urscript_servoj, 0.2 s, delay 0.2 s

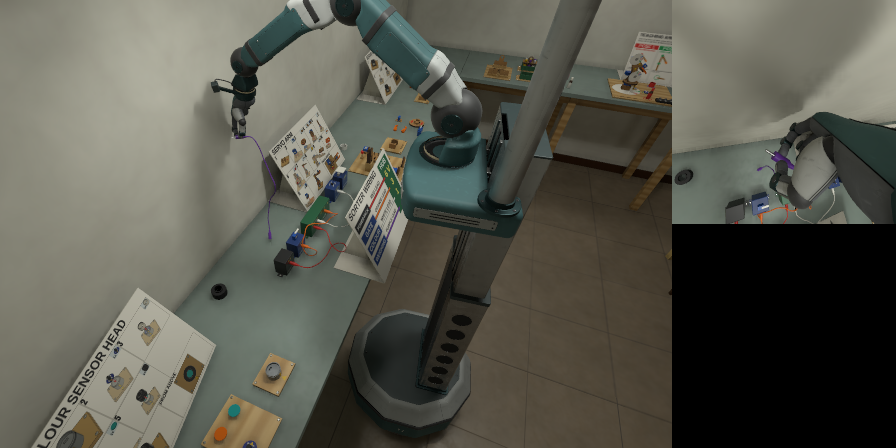R joints 8 45 80 43 48, 674 -47 431, -17 47 -87, 56 -67 -48, 0, tips 17 35 106, 22 55 108, 6 45 63. Torso joints 943. Base. Camera 119 848 1043, 19 -69 -70, -96 -27 0
servoj([0.1352, 0.7917, 1.3979, 0.7432, 0.8334])
rq_move(255)
set_thumb([0.017, 0.035, 0.106])
set_index([0.022, 0.055, 0.108])
set_middle([0.006, 0.045, 0.063])
set_torso([0.943])
set_base([0.000, 0.000, 0.0000])

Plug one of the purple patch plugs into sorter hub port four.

servoj([0.2467, 0.8903, 1.4357, 0.6036, 0.8368])
set_thumb([0.020, 0.049, 0.098])
set_index([0.021, 0.041, 0.099])
set_base([0.000, 0.000, -0.0001])
